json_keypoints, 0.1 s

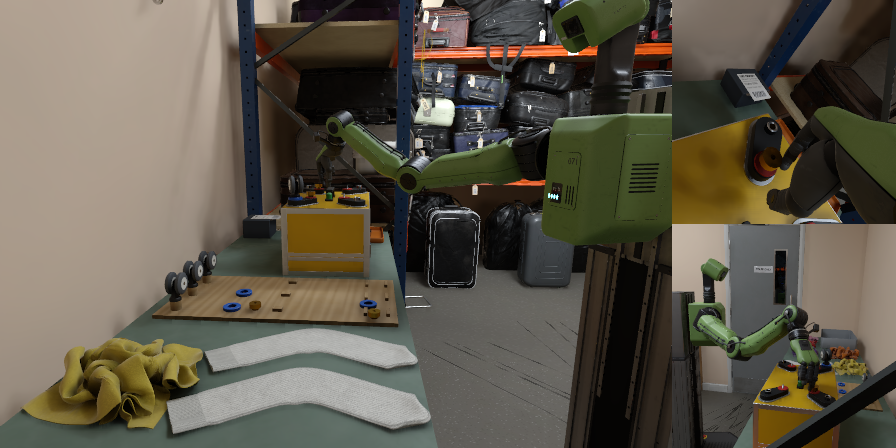R 503 -674 238, -4 -1 -100, 26 -97 0, 15, tips 15 25 124, 15 66 125, 6 44 74, -10 40 66. Base. Camera 704 724 391, -16 -97 -20, -99 17 0
{"arm": {"points": [508.2, -672.6, 357.8, 498.9, -657.3, 237.9, 507.7, -690.8, 237.9], "thumb": [15.3, 25.1, 124.1], "index": [15.3, 65.7, 124.9], "middle": [6.3, 43.9, 73.8], "ring": [-10.0, 40.3, 66.4]}, "base": [0.0, 0.0, 0.000]}

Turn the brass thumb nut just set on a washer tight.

{"arm": {"points": [506.9, -673.2, 357.5, 497.8, -656.8, 237.6, 507.0, -691.8, 237.6], "thumb": [15.1, 25.0, 124.1], "index": [15.3, 68.7, 124.9], "middle": [6.3, 44.0, 73.3], "ring": [-10.0, 40.3, 66.5]}, "base": [0.2, 0.0, 0.001]}
